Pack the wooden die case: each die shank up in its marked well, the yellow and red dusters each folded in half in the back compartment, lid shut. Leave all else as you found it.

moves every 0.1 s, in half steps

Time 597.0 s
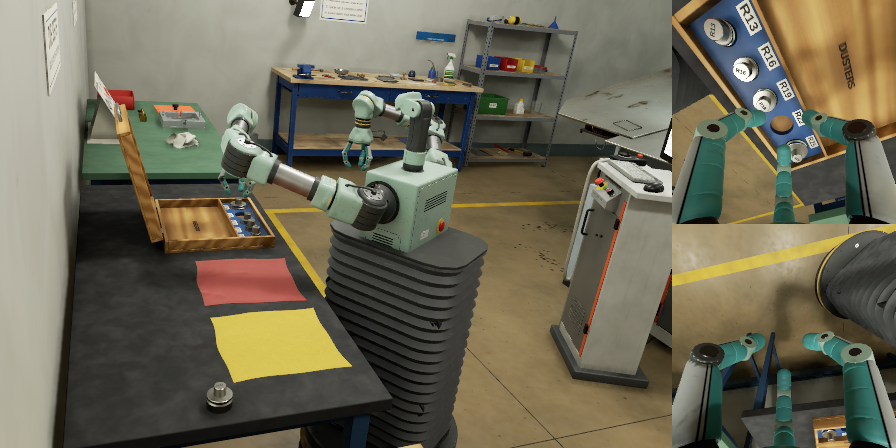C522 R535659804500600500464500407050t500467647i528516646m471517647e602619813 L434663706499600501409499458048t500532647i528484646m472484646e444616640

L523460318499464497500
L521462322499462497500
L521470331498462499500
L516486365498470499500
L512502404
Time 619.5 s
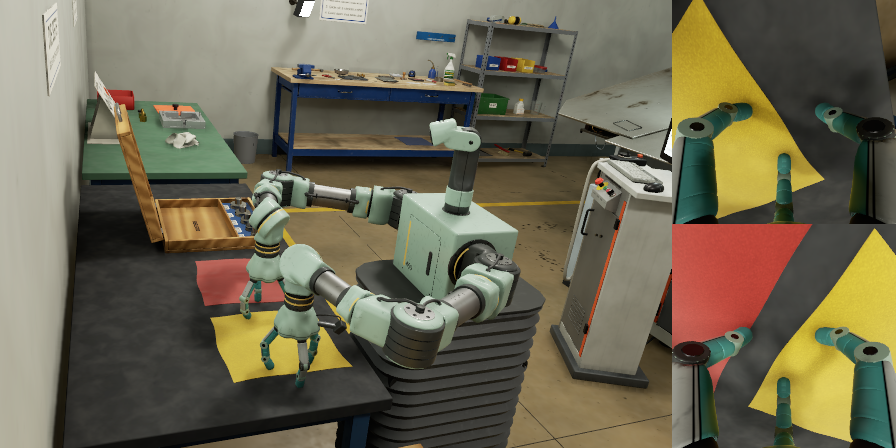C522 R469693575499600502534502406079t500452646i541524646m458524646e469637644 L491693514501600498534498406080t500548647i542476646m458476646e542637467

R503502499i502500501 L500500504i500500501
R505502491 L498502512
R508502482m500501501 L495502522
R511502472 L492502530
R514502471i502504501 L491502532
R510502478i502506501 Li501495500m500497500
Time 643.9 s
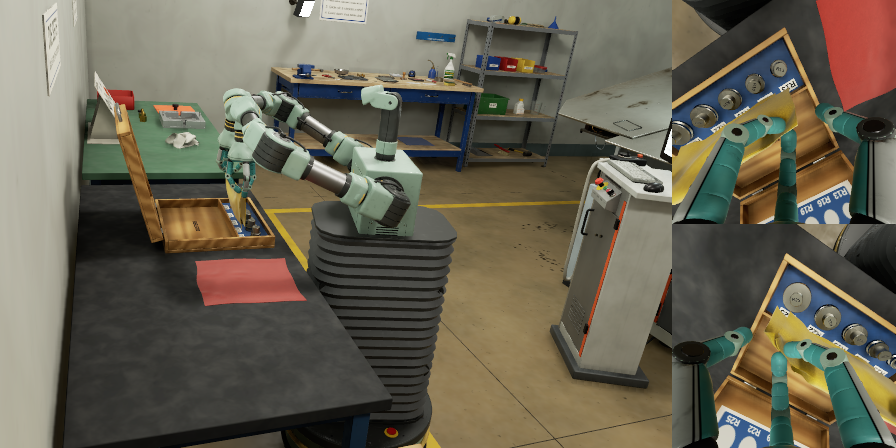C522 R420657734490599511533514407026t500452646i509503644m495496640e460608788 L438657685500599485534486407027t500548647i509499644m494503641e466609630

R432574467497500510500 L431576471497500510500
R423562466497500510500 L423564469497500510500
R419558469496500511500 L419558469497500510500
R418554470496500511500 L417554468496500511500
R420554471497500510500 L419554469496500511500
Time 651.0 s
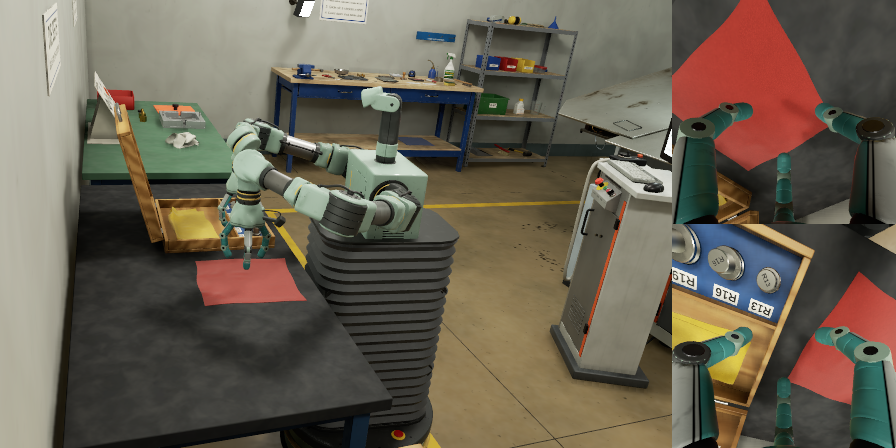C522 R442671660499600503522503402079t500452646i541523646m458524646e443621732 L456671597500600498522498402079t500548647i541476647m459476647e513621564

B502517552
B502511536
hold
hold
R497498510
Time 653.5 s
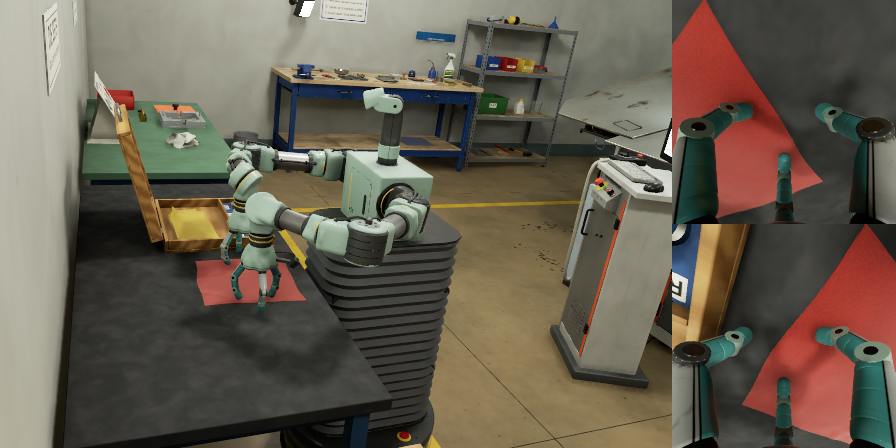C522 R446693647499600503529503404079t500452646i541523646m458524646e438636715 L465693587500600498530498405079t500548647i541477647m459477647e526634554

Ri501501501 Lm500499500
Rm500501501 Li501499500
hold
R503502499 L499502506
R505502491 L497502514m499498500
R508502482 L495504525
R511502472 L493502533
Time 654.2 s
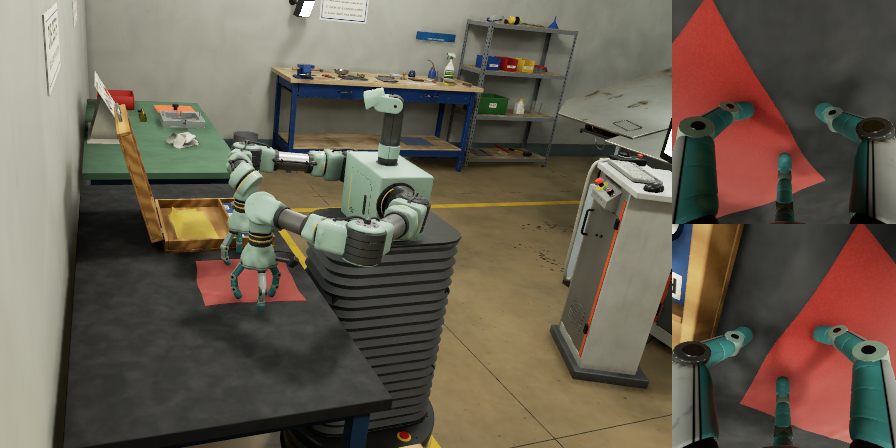C522 R446693645499600503529503404078t500452646i541521646m459522647e438636714 L464693588500600498530498405078t500548647i542479646m459478646e525634554

R511502472i501504500 L493502533i500496501
R509502480i501505500m500504500 Li501495501m499496500
Ri502506501 Li501494501
Rm499506500 Li501493501m499495501
Ri502506501
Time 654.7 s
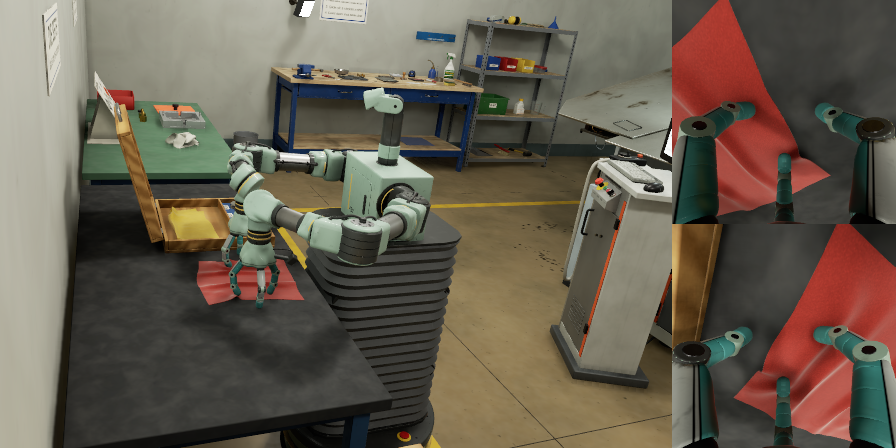C522 R447693642499600503529503404078t500452646i541522646m459523646e440636710 L463693591501600498530498405078t500548647i541479646m459477646e522634555

Rm499505501 Li502492501
Ri502507501 Li493502500m506502500
Li489504502m511506502
Ri502507500 Li485507500m513507501
Rm498503500 Li484506499m515507499
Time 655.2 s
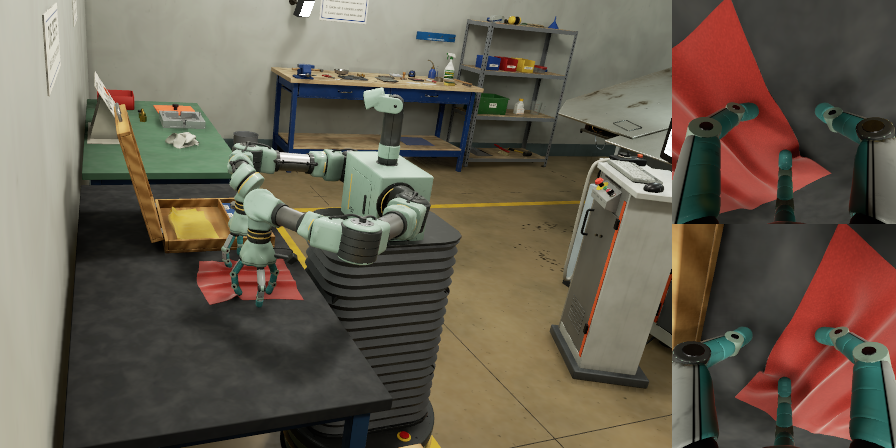C522 R447692642499600503529503404080t500452646i541525647m459525647e440636710 L463692592500600498530498404070t500548647i535482648m463481648e522634555

Ri503506500 Li483507498m517508498
Li485507497m517508497
Li486508497m516508497
Ri502504500 Li487508497m516508497
Li487507496m514507497
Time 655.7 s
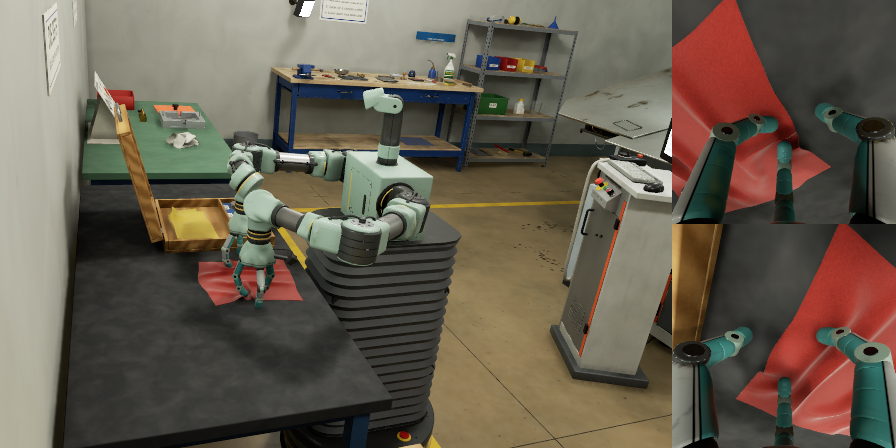C522 R447693642499600503529503404080t500452646i542525646m459524647e440636710 L463693592500600498530498404042t500548647i513493644m479488646e522634555

Li487507496m514507497
Ri502503501 Li487507495m513507496
Rm497503500 Li489506495m513508495
Ri502502501 Lm513507494
Rm497502500 Lm514506494
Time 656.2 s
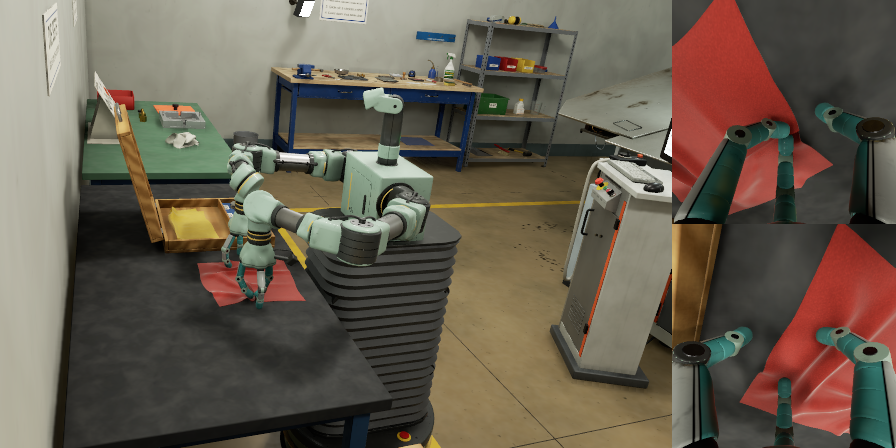C522 R448693642499600503529503404081t500452646i541525647m458525646e440636710 L463693591501600498530498405026t500548647i504501641m490497643e522634555

Lm514506493
Li493501496
Lm513504493
hold
L501496503
hold
Ri503502500
Rm498501500
Rm498501500
Rm498501501
Ri486492500m513492500
Ri492495504m508495504 L501498503
Ri486492500m514492500
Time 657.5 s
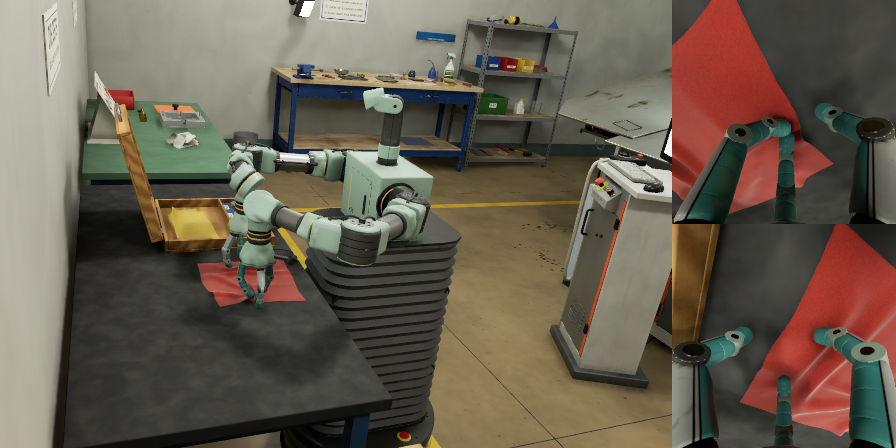C522 R448692641499600503529503404075t500452646i539522648m462521648e440636710 L463693591501600498530498405026t500548647i505503641m491499643e522634555

Ri484491498m516492498
Ri482490496m518491496
Ri484491497m515491497
Ri486492497m513492497
R498502503i487492498m513492497
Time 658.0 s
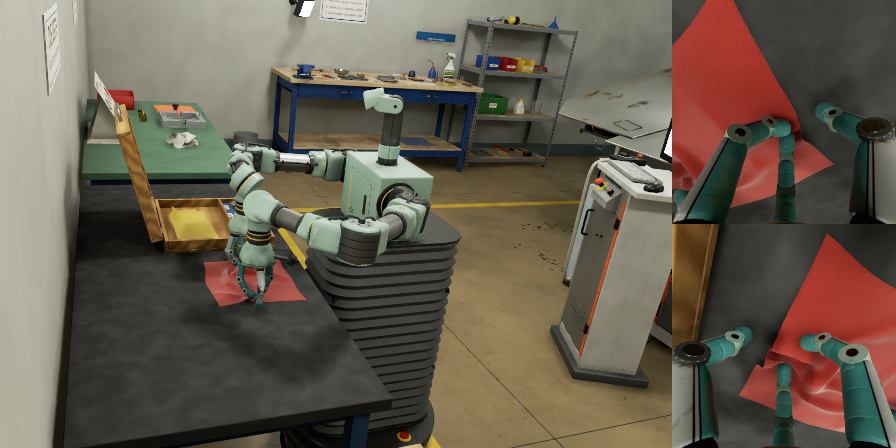C522 R448693642500600503529503404048t500452646i524514646m482510645e440637710 L463693592501600498530498405026t500548647i505503641m491499643e522634556

Ri487493497m513493496
Ri487493496m513493495
Ri487493495m513493494
Ri487493495m511494495
Ri488493495
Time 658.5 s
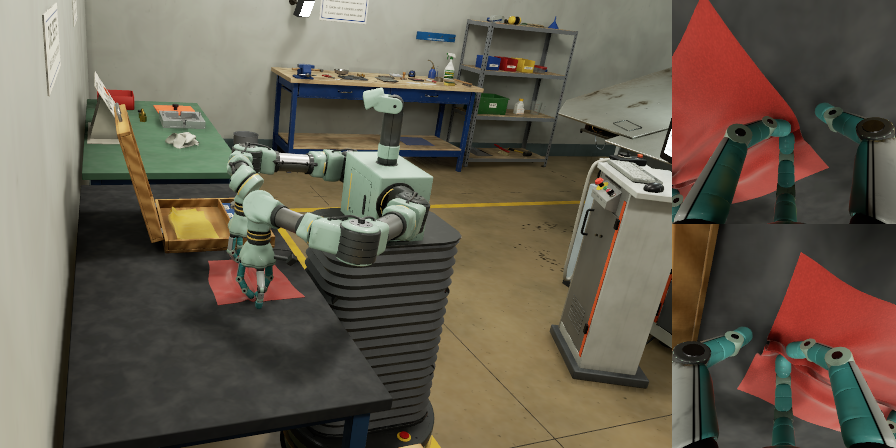C522 R447693642499600503529503404027t500452646i511505643m495501641e440637710 L463693592501600498530498405026t500548647i505503641m491499643e522634556

Ri487494494
Ri486495493
R503494504 L501492503
R501488503 L501486503
R501478503 L501476503
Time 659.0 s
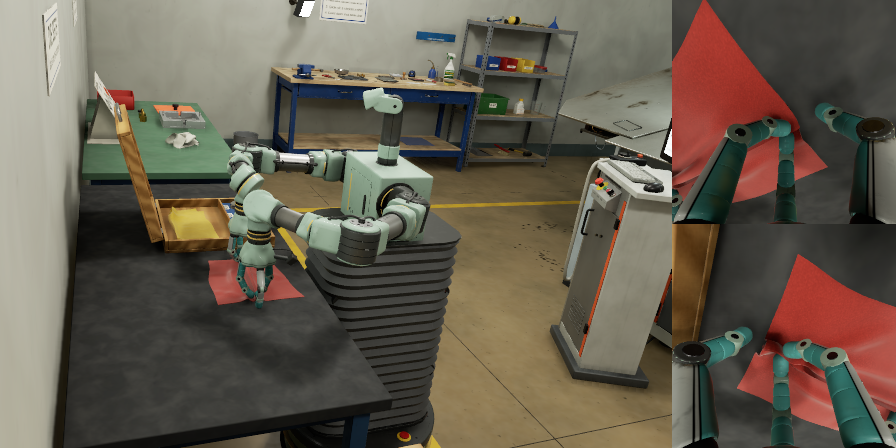C522 R448693642499600503529503404026t500452646i509502643m494499642e440636710 L463693592501600498530498405025t500548647i505503641m491499643e522634556

R501466503 L501464503
R503450502 L501450503
R503438502 L503438504
R503442504 L503442504
R501460503
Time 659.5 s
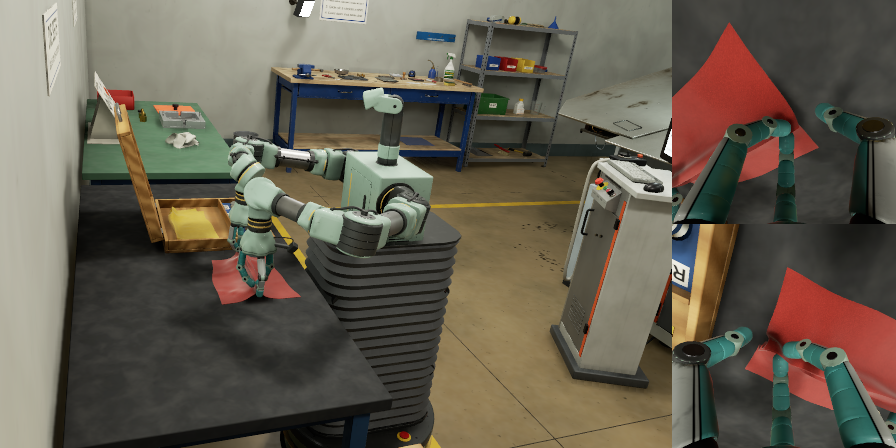C522 R448684642499600503529503404026t500452646i509502643m494499642e440630710 L463684592500600498530498405026t500548647i505503641m491499643e522629556

hold
hold
hold
L502496501
hold
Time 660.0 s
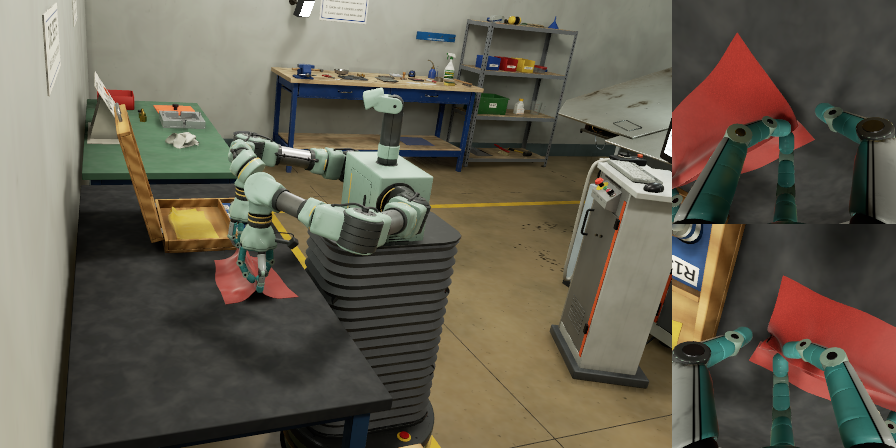C522 R447682642499600503529503404026t500452646i509502643m494499642e441628710 L463682592501600498530498405026t500548647i505503641m491499643e522628556

hold
R503478504 L501476503
R501454503 L501452503
R502418501 L500418504
R502394501 L502394505
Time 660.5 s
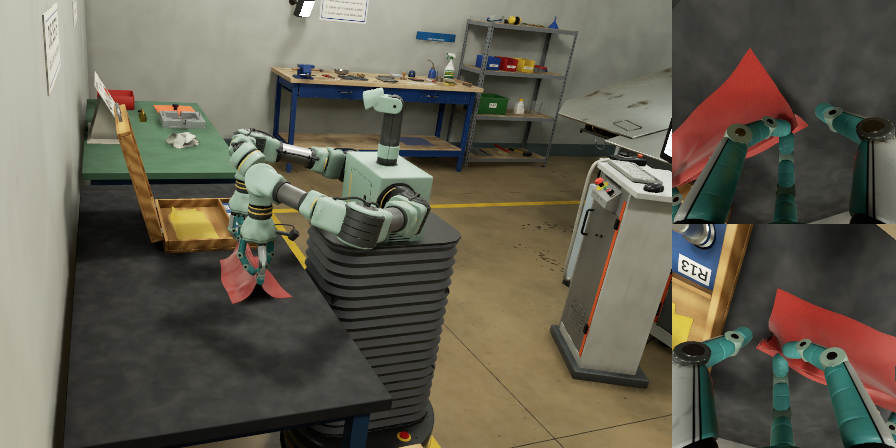C522 R447675641499600503529503404026t500452646i509502643m494499642e441625709 L463674592501600498530498405025t500548647i505503641m491499643e522624557

R503378502 L502378508
R502372505500498500500 L504372514
R498376520503490504500 L510376531497492498500
R490388538504480505500 L518390558492482498500
R481424567509468509500 L532424595488468498500
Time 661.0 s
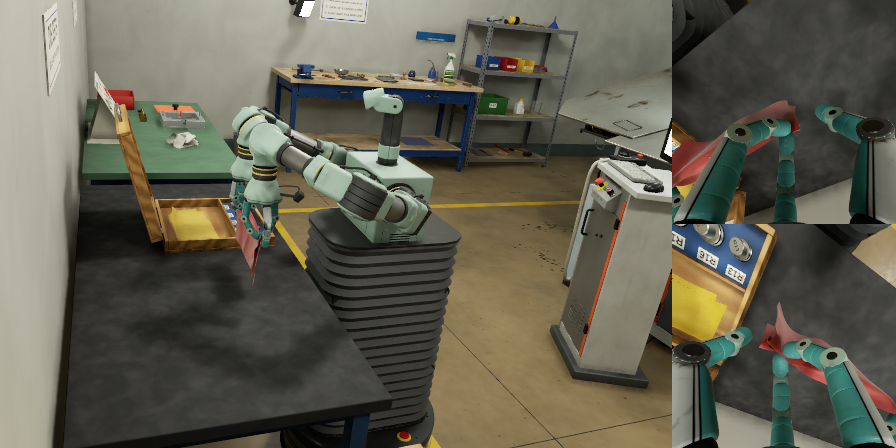C522 R447651644497600504535505406026t500452646i509502643m494499642e447607710 L464651597501600496535496406026t500548647i505503641m491499643e522609562

R474458588510458510500 L538458624483458497500
R475486587510460510500 L539486620483458497500
R479496571510468508500 L529496596488466498500
R488500542507480504500 L519500556494480499500
R497498519503490502500
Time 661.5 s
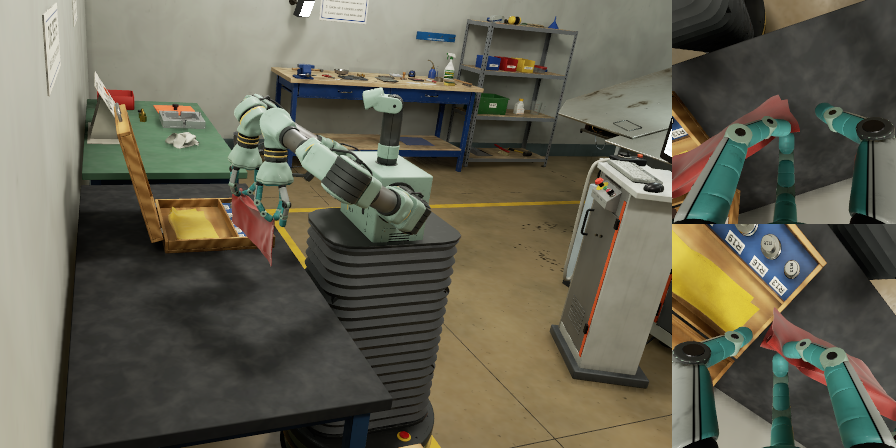C522 R442648658490599509554513417026t500452646i509502643m494499641e447600722 L470648616505599487555487418026t500548647i505503641m491499643e513604571

L507498508500496500500
hold
L503498504
hold
hold
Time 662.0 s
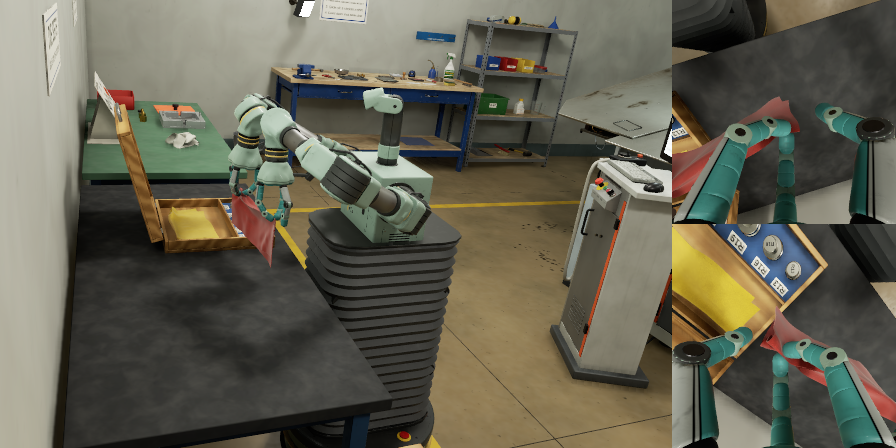C522 R442648658490599509555513417026t500452646i509502643m494499641e447600723 L470648616505599487556487418026t500548647i505503641m491499643e512604572

hold
hold
hold
B500499499
B500498499
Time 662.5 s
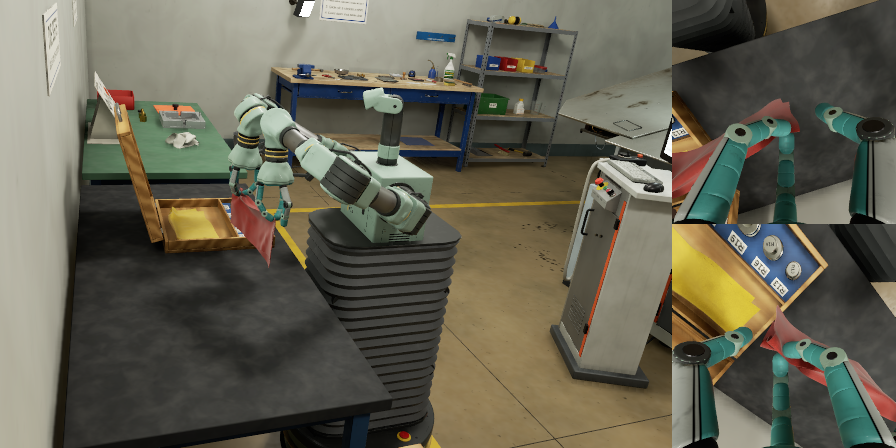C522 R442648658490599509555513417026t500452646i509502643m494499641e447600723 L470648616505599488556487418026t500548647i505503641m491499643e512604572

B500497498
B500497498
B500496497
B500495497
B500495496
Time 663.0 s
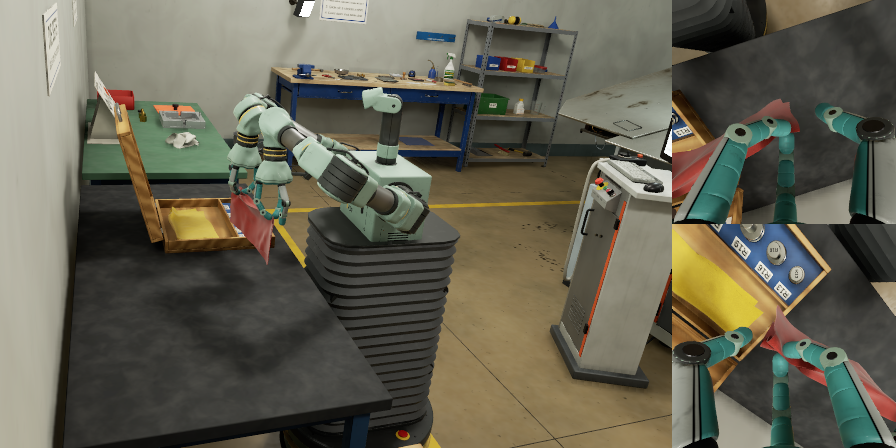C522 R441648661490599509554513417026t500452646i509502643m494499641e447600725 L469648619505599487555487417026t500548647i505503641m491499643e510604574

B500494495
B501493495
B501493495
B500493495
B500492494
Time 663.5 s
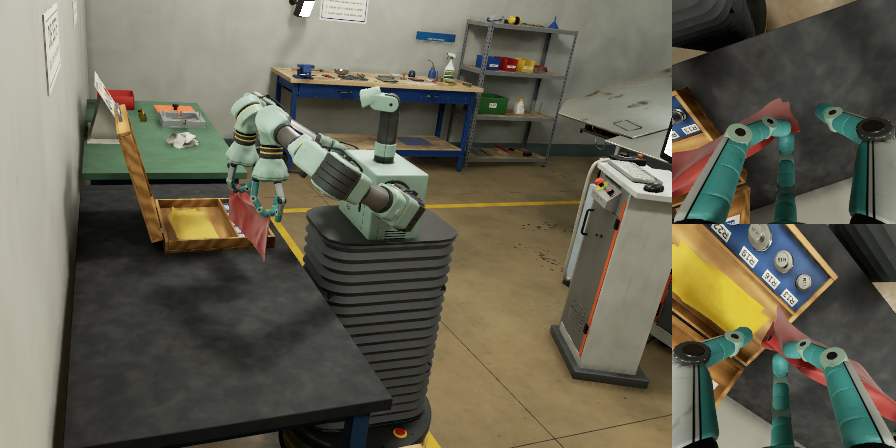C522 R439648666490599509552513416026t500452646i509502643m494499641e446600730 L466648624504599487553487417026t500548647i505503641m491499643e507604578

B500491493
B500490493
B500490493
B501490493
B501490492
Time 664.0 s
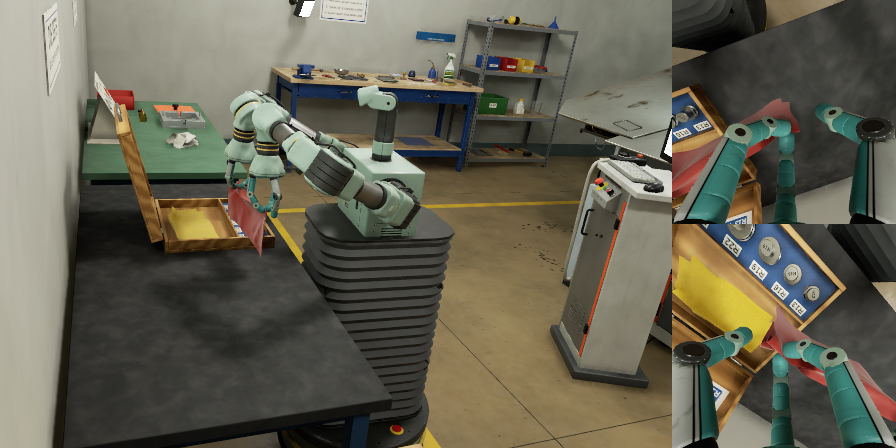C522 R436648674491599509550513415026t500452646i509502643m494499641e445600737 L462648631504599487551487415026t500548647i505503641m491499643e503604583

B500489492
B500489492
B500489492
B500488492
B500488491
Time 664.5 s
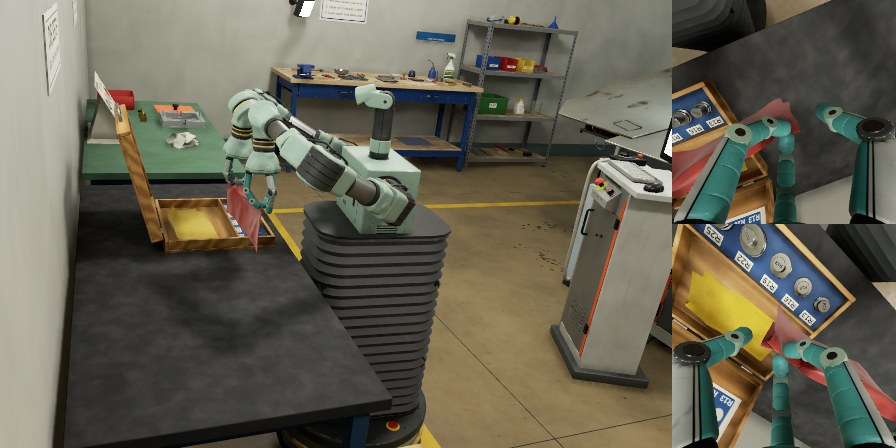C522 R434648683491599510548513413026t500452646i509502643m494499641e445600746 L459648638504599487549487414026t500548647i505503641m491499643e498604590

B501488491
B501488491
B500488492
B500488492
B500489491
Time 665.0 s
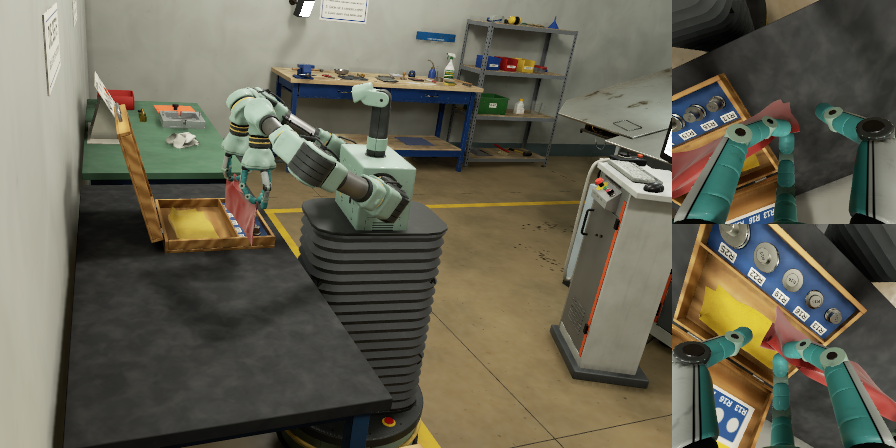C522 R432648692491599510545513412026t500452646i509502643m494499641e444600755 L455648647503599487546487412026t500548647i505503641m491499643e492604598

B501489491
B500489492
B500488492
B500489492
B501489492
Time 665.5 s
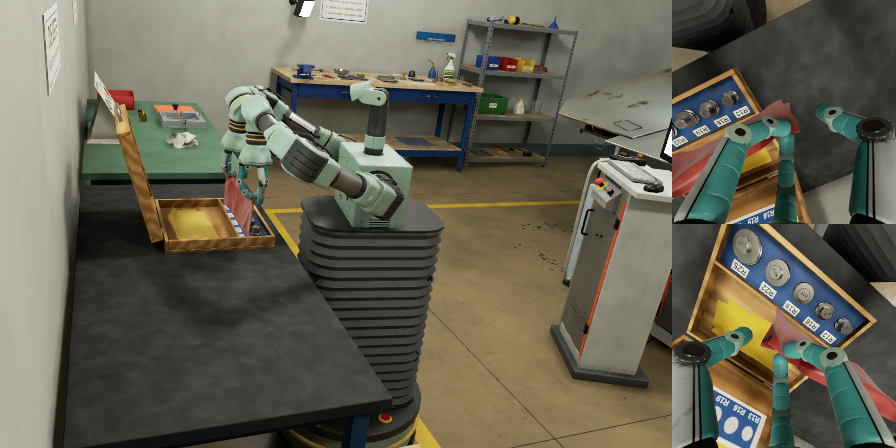C522 R430648701491599510543513410026t500452646i509502643m494499641e444600763 L452648655503599487544487411026t500548647i505503641m491499643e488604605

B501490493
B500490493
B500491493
R503498502 B500491493
B500492494
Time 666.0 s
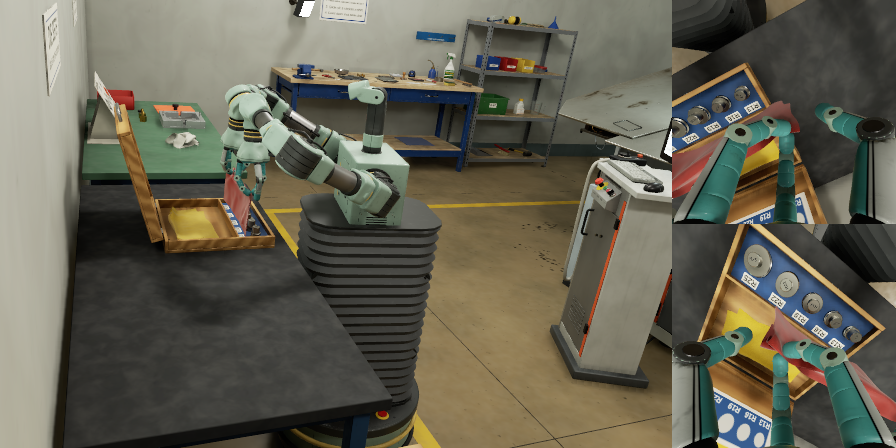C522 R428648708492599510540513409026t500452646i509502643m494499642e444600770 L449648662503599487541487410026t500548647i505503641m491499643e484604611

B500492494
B501493495
B501493495
B500494496
B500494496
